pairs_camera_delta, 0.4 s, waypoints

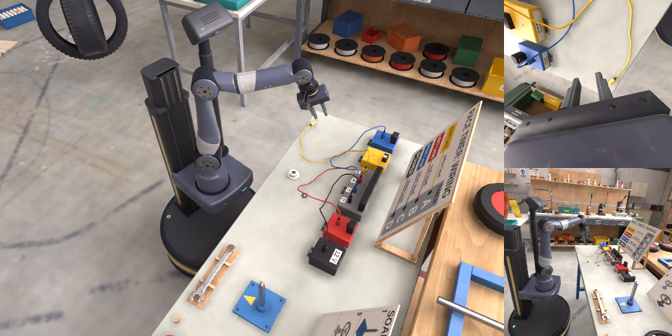R 266 -210 1402, 42 55 72, -91 26 33, 30. Base. Camera 1059, -4 -67 -74

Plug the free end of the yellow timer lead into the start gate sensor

position x=-4 y=-22 z=+68 rotation rx=+18.4 ry=+4.4 rz=+18.0
